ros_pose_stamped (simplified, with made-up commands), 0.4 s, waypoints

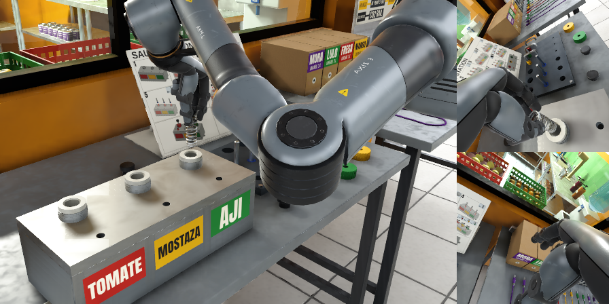R 432 -396 466, -1 0 -100, 90 -43 -1, 96, tips 17 -13 122, 29 106 123, 6 107 125, -18 107 121. L 458 273 230, 0 0 -100, -22 98 0, 14, tips 17 -31 124, 25 -62 125, 6 -61 125, -13 -42 57. Base. Camera -67 907 543, 51 -74 -43, -82 -58 3
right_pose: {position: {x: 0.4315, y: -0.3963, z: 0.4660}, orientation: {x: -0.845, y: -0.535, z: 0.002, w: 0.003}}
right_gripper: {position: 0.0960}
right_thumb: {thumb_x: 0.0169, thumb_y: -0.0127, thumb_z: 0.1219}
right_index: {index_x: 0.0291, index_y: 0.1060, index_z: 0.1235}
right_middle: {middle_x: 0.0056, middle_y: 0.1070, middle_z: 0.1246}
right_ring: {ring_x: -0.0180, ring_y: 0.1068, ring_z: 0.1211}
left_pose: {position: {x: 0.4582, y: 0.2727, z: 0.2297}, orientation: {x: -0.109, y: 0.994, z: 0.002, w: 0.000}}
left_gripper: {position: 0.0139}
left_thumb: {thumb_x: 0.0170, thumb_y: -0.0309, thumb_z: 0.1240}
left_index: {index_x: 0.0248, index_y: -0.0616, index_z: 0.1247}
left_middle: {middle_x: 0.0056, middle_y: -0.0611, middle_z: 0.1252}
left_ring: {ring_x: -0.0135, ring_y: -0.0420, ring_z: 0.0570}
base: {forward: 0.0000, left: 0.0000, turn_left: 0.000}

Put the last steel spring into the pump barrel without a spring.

right_pose: {position: {x: 0.4316, y: -0.3962, z: 0.4660}, orientation: {x: -0.845, y: -0.535, z: 0.002, w: 0.003}}
left_pose: {position: {x: 0.4622, y: 0.2715, z: 0.2087}, orientation: {x: -0.109, y: 0.994, z: 0.002, w: 0.000}}
left_gripper: {position: 0.0000}
left_thumb: {thumb_x: 0.0179, thumb_y: -0.0423, thumb_z: 0.1209}
left_index: {index_x: 0.0249, index_y: -0.0573, index_z: 0.1230}
left_middle: {middle_x: 0.0056, middle_y: -0.0542, middle_z: 0.1231}
left_ring: {ring_x: -0.0133, ring_y: -0.0413, ring_z: 0.0571}
